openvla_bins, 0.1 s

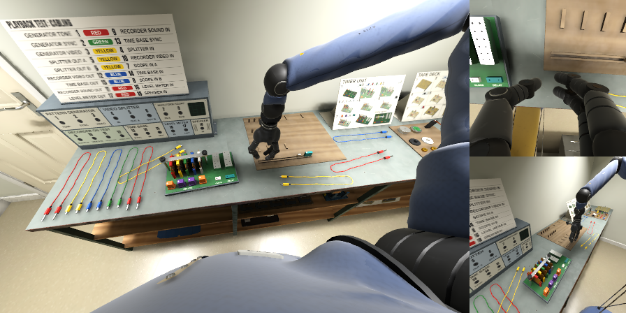R 132 -7 748, 0 62 78, 99 -11 9, 22, tips 0 -23 177, 15 21 178, -15 22 178. Base. Head -7 52. Camera 712, 0 -62 -79

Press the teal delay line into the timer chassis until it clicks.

142 125 130 129 143 147 37 128 128 128 128 128 128 128 128 128 128 128 128 128 128
